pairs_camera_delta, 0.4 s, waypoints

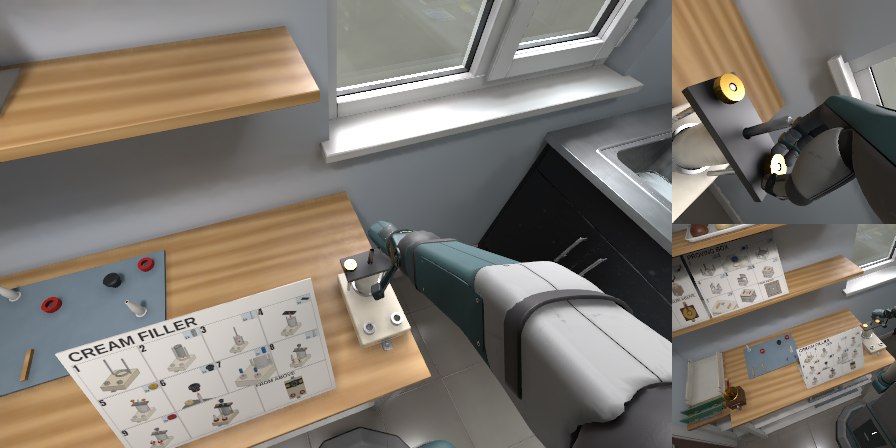R 118 65 704, 27 44 86, -46 -72 52, 20, tips 15 28 124, 21 64 125, 4 63 125. Base. Head 72 54. Camera 787, 0 -58 -81

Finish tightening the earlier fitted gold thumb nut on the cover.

position x=+2 y=-2 z=+1 rotation rx=-3.8 ry=-0.2 rz=+22.4 grip=-15 thumb thumb_x=+3 thumb_y=+20 thumb_z=-6 index index_x=-1 index_y=-14 index_z=-4 middle middle_x=+1 middle_y=-5 middle_z=-3 | base forward=+0 left=+0 turn_left=+0.0 | head pan=-0.1 tilt=+0.0
